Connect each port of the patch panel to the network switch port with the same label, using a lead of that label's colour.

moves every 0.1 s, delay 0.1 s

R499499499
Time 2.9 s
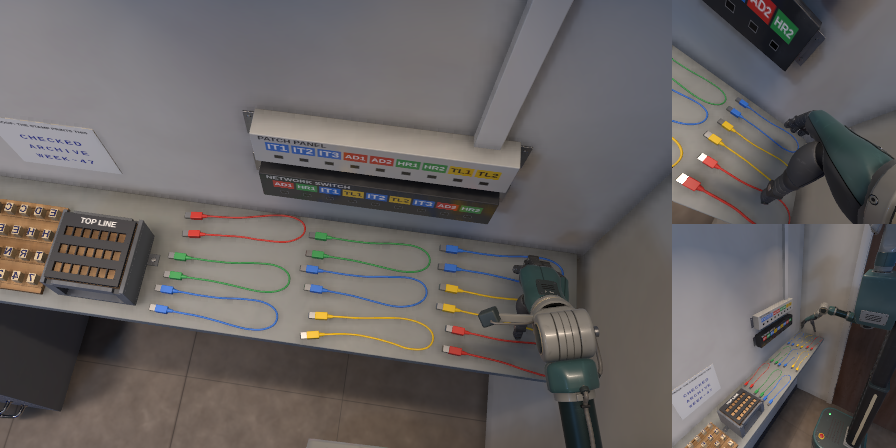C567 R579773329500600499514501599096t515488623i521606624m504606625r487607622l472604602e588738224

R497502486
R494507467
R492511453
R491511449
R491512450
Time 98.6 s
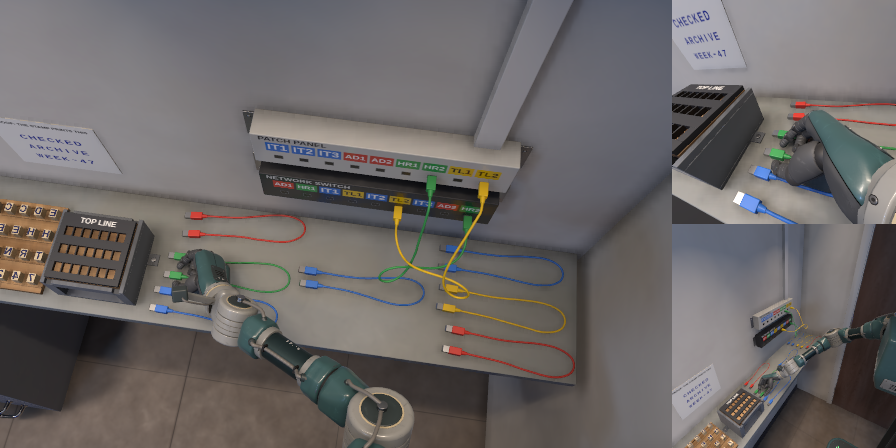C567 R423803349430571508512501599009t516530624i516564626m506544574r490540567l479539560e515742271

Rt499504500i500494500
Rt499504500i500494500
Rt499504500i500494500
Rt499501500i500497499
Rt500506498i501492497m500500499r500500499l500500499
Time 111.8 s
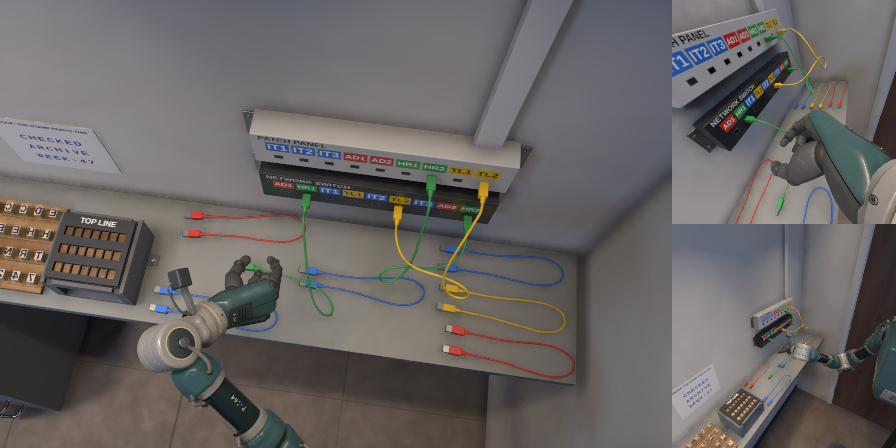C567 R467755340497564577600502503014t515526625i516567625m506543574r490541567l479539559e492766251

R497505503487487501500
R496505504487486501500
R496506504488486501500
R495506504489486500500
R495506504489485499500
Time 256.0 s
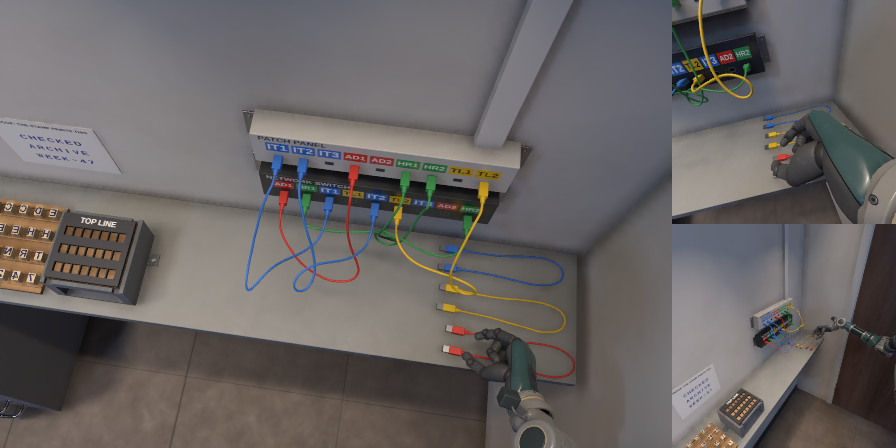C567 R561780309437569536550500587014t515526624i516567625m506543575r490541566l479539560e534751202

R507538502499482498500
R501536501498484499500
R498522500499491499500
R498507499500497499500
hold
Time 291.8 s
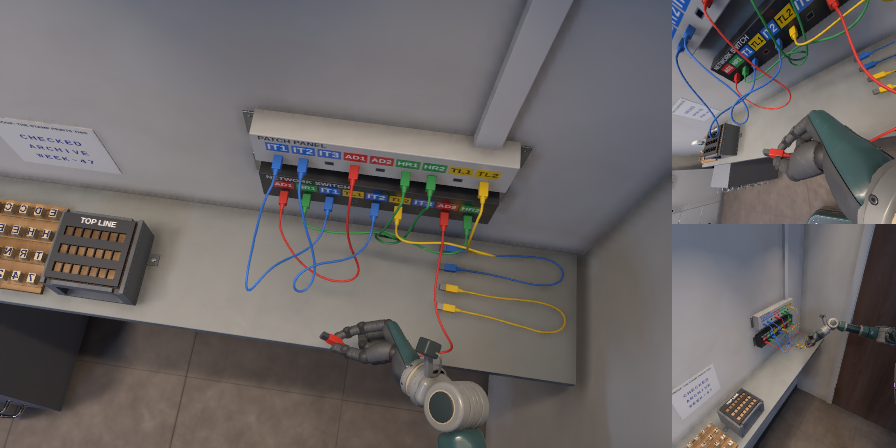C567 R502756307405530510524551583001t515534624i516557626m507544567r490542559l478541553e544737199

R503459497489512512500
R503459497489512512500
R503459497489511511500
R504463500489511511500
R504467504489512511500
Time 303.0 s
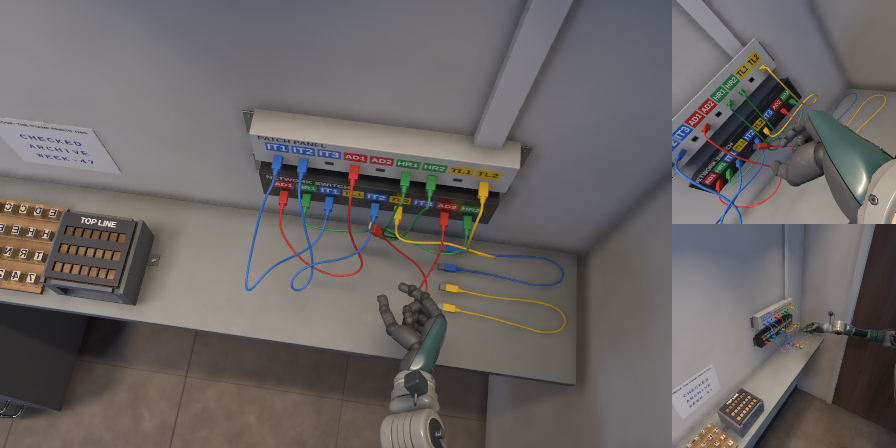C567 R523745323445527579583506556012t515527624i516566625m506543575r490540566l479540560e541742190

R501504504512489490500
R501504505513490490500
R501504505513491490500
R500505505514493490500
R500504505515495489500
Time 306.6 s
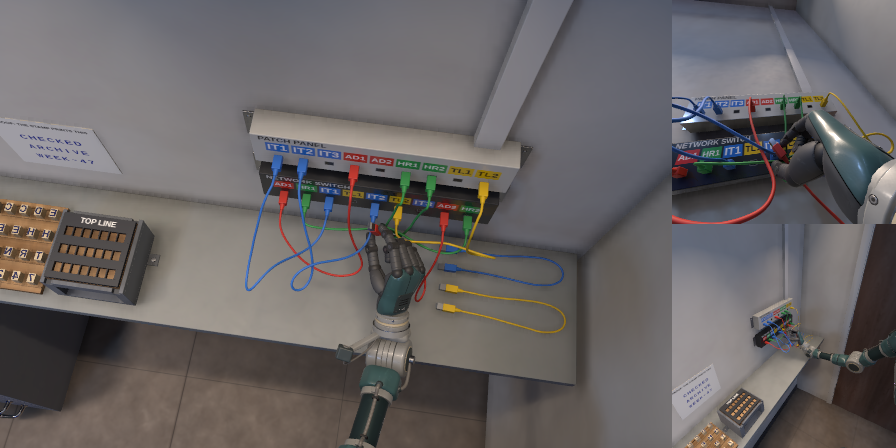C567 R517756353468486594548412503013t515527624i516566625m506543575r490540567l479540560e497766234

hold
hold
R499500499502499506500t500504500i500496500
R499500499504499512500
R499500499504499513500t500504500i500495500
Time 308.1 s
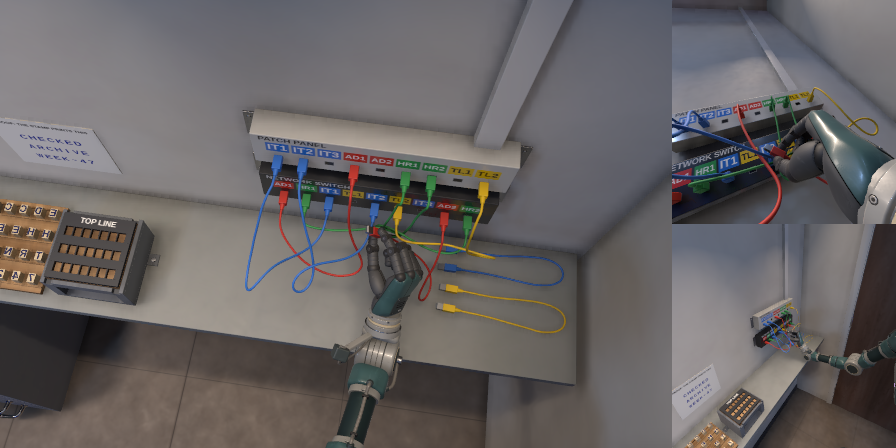C567 R518756351471476592564423500001t515534624i517557626m506544571r490540563l479540556e493767235

R502496489m500500497r500500497l500500498
R501498491m500500497r500500497l500500498e498503495
hold
Rm500500497r500501497l500501498
hold
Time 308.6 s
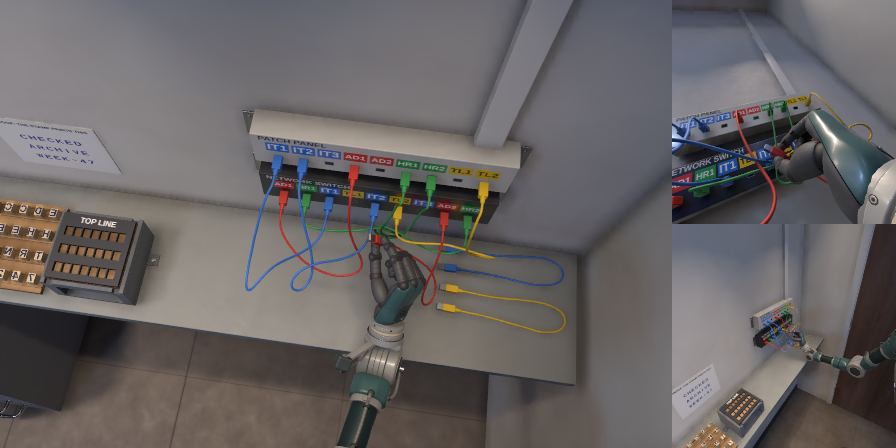C567 R519756349471476592564423500001t515534624i517557626m506544566r490540558l479540553e492768232

R500498497499500500500m500500497l500501498
R503495488493500504500m500501498r499501499
R506491479487500507500
R505487477484500509500
R503486483483500509500m500500499r500502499
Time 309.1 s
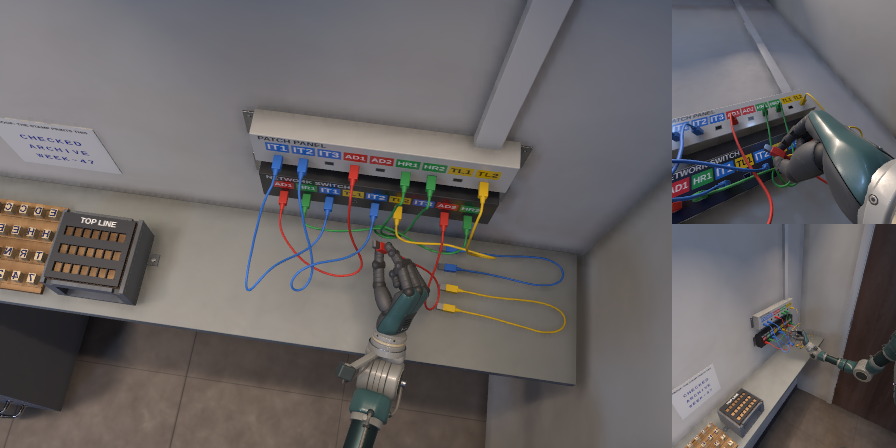C567 R521753342472488595570430512002t515534624i517557626m506545563r490542557l478541551e492774218

R501486489483500509500
R501486491483500509500
R501486492483500510500
R501485492483500510500
R500486492483500510500
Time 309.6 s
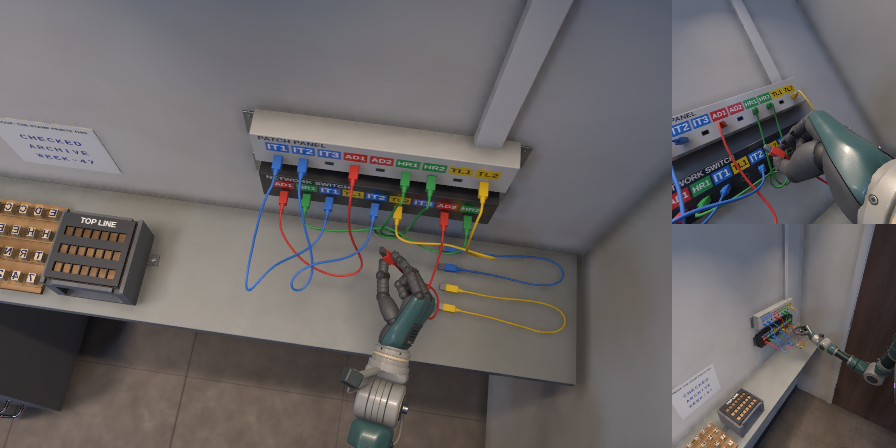C567 R522747337471513595581451531002t515534624i517557626m506545563r490543556l478541551e495775208

R500486493483500510500
R499486495484500511500
R499486496485500512500
R499487496485500513500e514492514
R499487496486501514500e514491517
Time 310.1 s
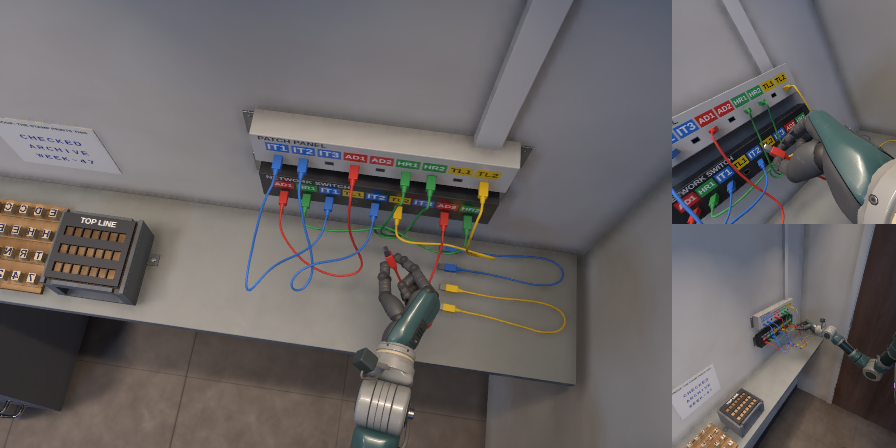C567 R522741334466533588589480542002t514534624i517557626m506545563r490543556l478541551e501773211

R499487497487501514500e512490521
R499488498487501514500
R499488498487501515500
R498488498488502515500
R498488499488502516500
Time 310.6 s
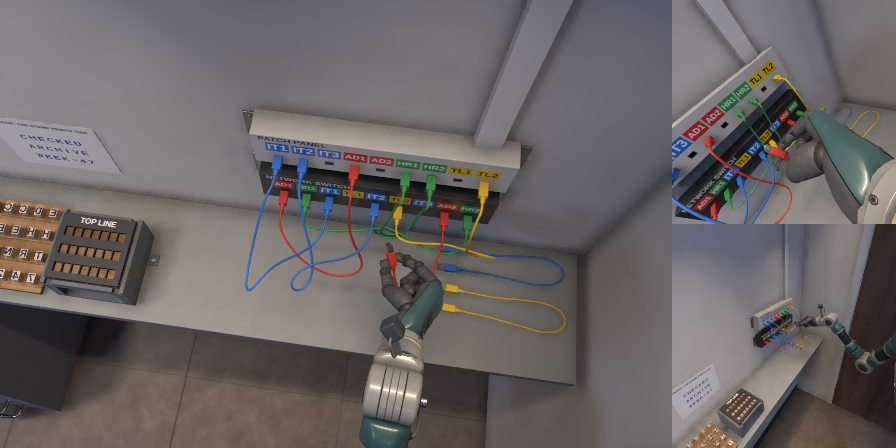C567 R522735333458542580591514540002t514534624i517557626m506545563r490543556l478541551e506767224

R497488500489502516500
R497488500489502516500
R497489500489503516500
R498489500490503516500
R497489500490503516500
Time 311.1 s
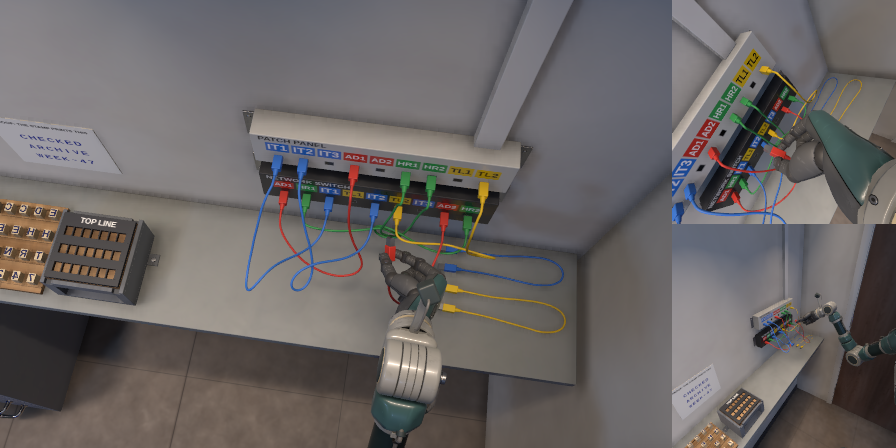C567 R521729333449543574583548529001t514534624i517557626m506545563r490543556l478541551e506759238

R497489501490503517500
R497489501491502517500
R497490502491502517500
R496491502491502517500e501482518
R495491503492502517500e508482512
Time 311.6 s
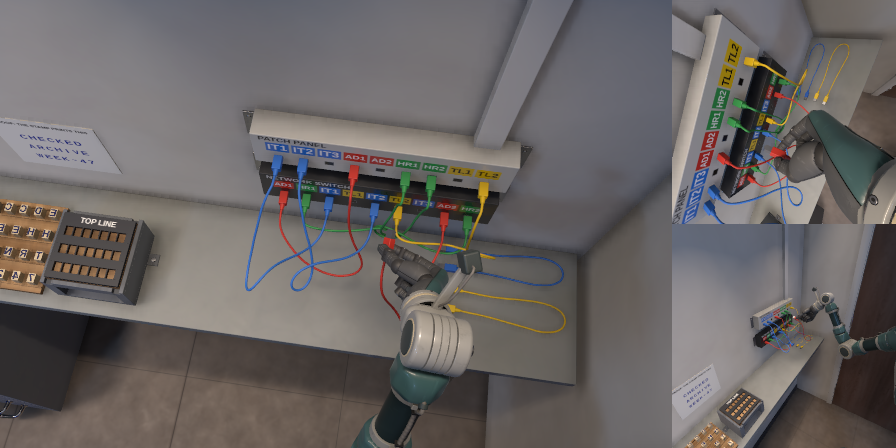C567 R519724335439538569564575515001t514534624i517557626m506545563r490543556l478541551e506750250

R496492504492502517500e514483506
R497493504493501518500e517483503
R496493506494501519500e516485502
R495495508495500519500e514487501
R494497510497499519500e512490499
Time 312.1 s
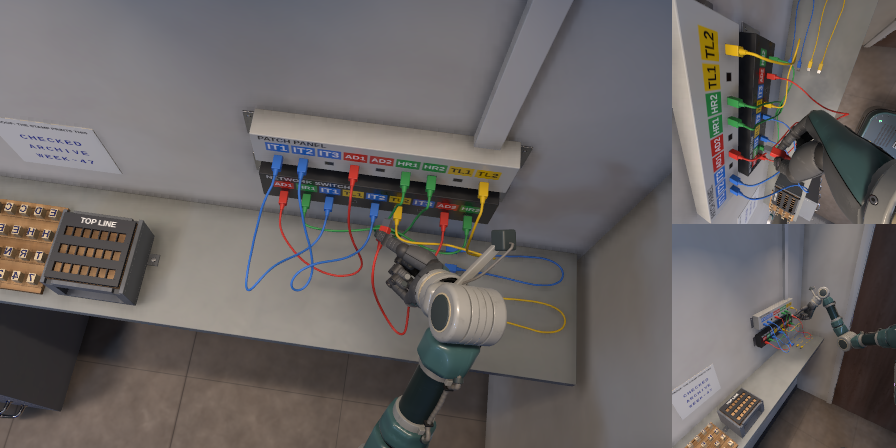C567 R517720338430524567535594503001t514534624i517557626m506545563r490543556l478541551e513742252

R494500513500499519500e510493497
R493503517502498519500e507495498
R494506522504497518500e500495504
R495507526504498517500
R497507528503499513500
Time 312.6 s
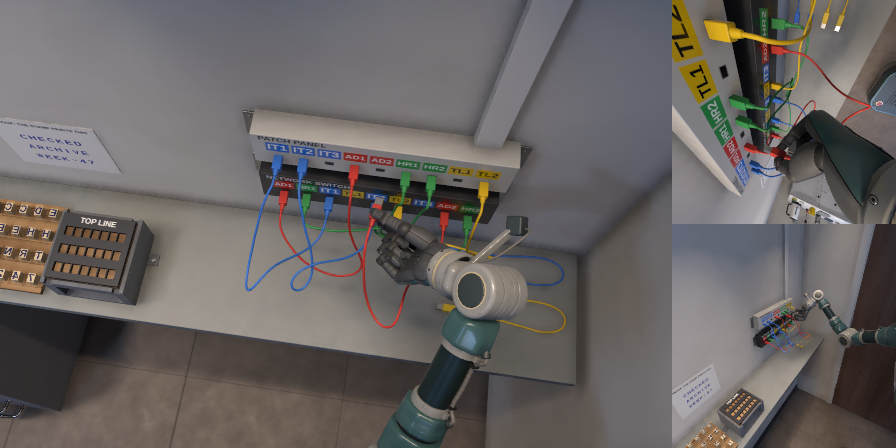C567 R514721349424497564501600507001t514534624i517557626m506545563r490543556l478541551e514739253

R499506525502499508500
R500503514
R500500504
hold
hold
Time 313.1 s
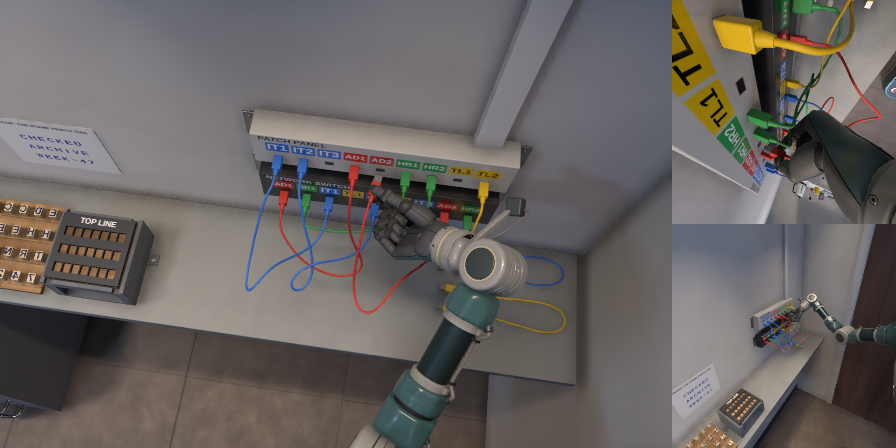C567 R515723356423490563494599509001t514534624i517557626m506545563r490543556l478541551e513734257

hold
hold
hold
hold
hold
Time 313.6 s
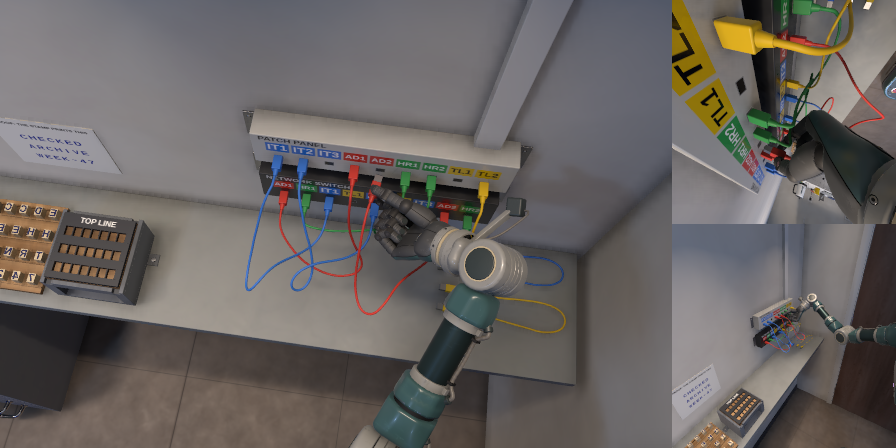C567 R515723356423490564494599508001t514534624i517557626m506545563r490543556l478541551e513734257

hold
hold
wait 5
R500500503500499498500
R502501506500497497500
R502500504
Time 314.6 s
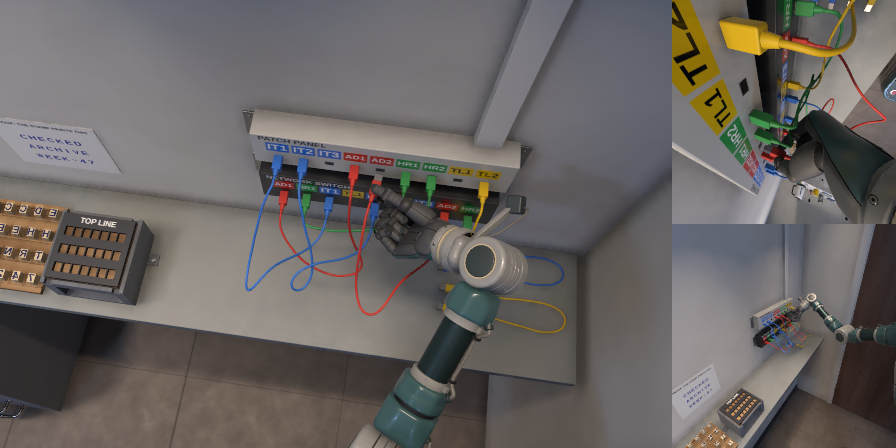C567 R515723358422492562496600508001t514534624i517557626m506545563r490543556l478541551e513732258

R500500501499500499500
R498499499
R498499498500500499500
hold
hold
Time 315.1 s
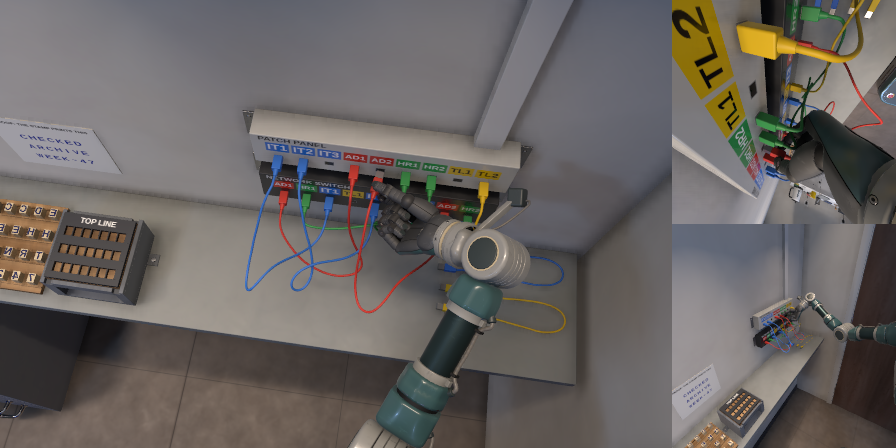C567 R516723358422493562497600508001t514534624i517557626m506545563r490543556l478541551e514731258

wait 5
R498498500
R498498501
R498498502
hold
R499499501
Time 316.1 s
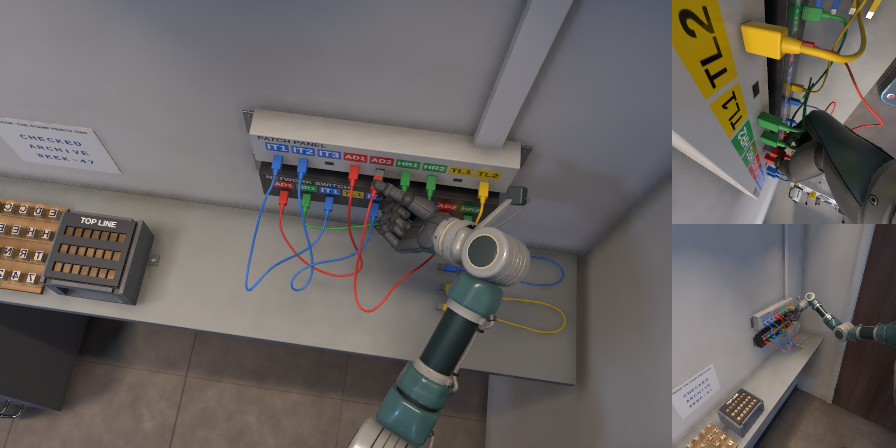C567 R516723359422493562497600508001t514534624i517557626m506545563r490543556l478541551e514730259

R500499501
hold
R501498500
R501499501
hold
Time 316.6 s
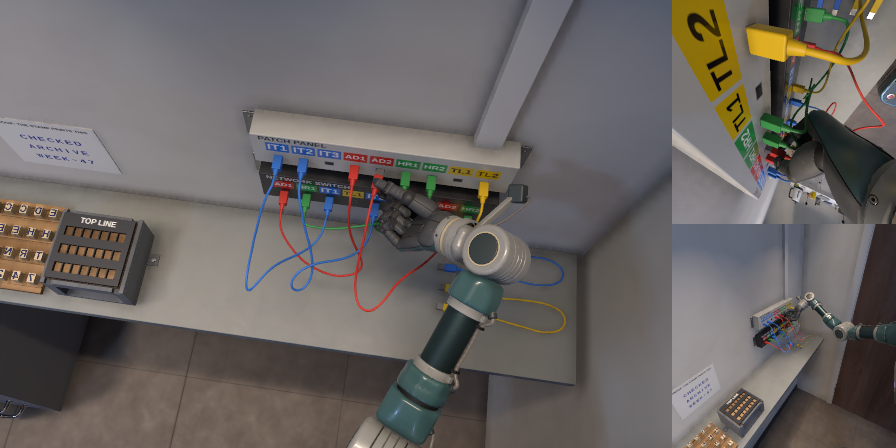C567 R516723359422493562497600508001t514534624i516557626m506545562r490543556l478541551e514728260

hold
hold
R500498501t502513496i502485494
Rt503515495i503483493
R500498501t503516495i503482493
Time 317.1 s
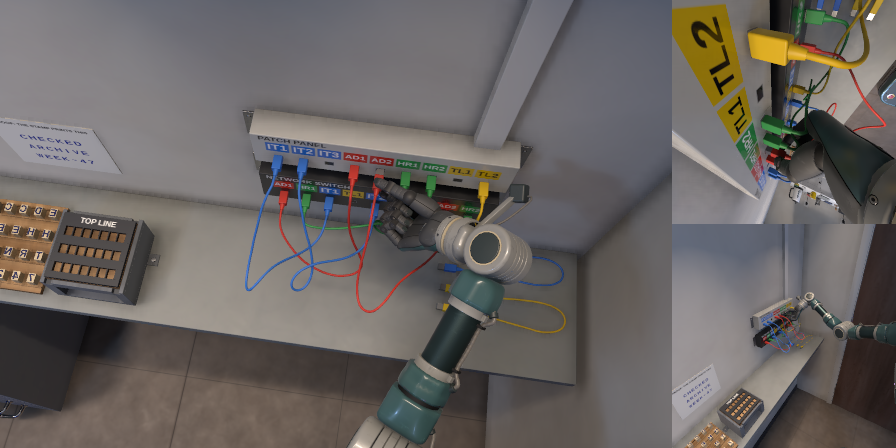C567 R517723360422493562497600507001t513535623i516557626m506545562r490543556l478541551e514728260

hold
R499498502
R498498503
hold
R499498503
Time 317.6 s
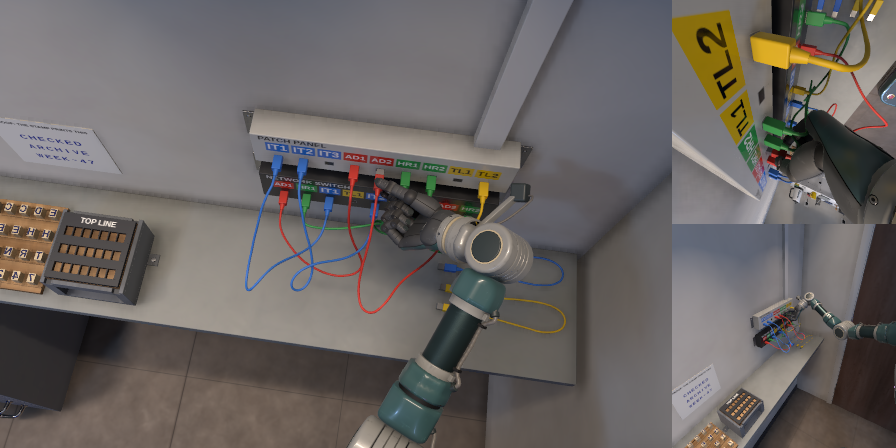C567 R517723360422493562497600507000t513536623i516557626m506545562r490543556l478541551e514727260

R499498503
hold
hold
R498497502499500500500
R498496501497500501500
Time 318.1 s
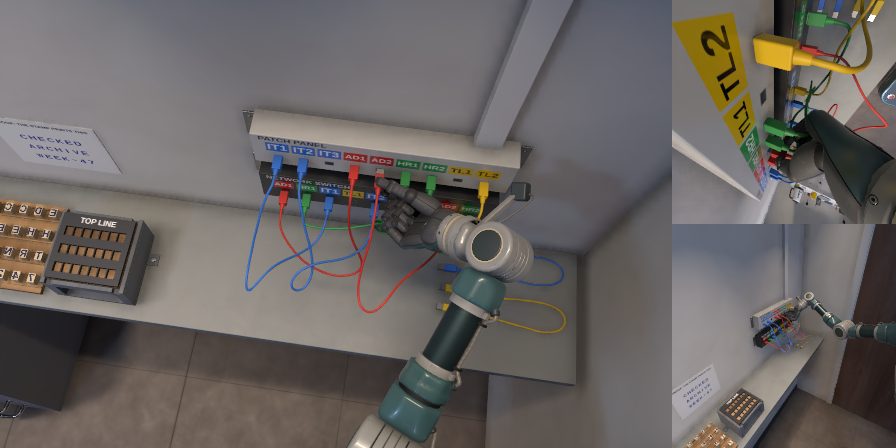C567 R517723360422494562497600507000t512536623i516557626m506545562r490543556l478541551e514726260

R498496501496500501500
R498496501496499500500
R498496501497499500500
R498496502499500500500
R498497503
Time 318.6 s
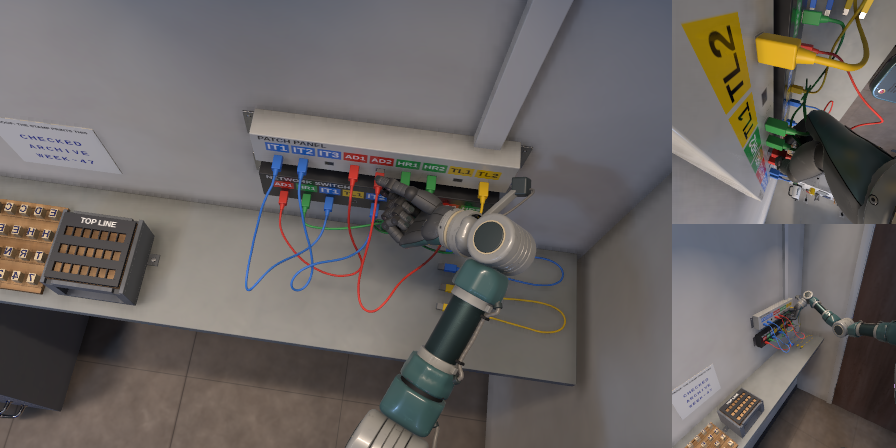C567 R517723361422496562496600500000t512536623i516557626m506545562r490543556l478541551e514723262

R498497503
R498497503
R498497504
hold
hold
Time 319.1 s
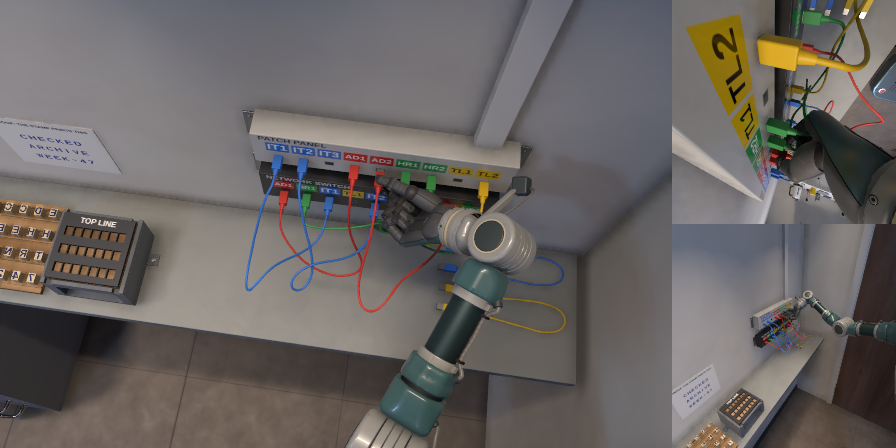C567 R517723361422496562496600501000t512536623i516557626m506545562r490543556l478541551e514723262

R496497500499507499500t505518494i504478491m500500501
R495498498497514499500t505523491i505473488
R494498497497517499500t506524490i506472487
R495497497497517500500
R495497498497517500500t506525490
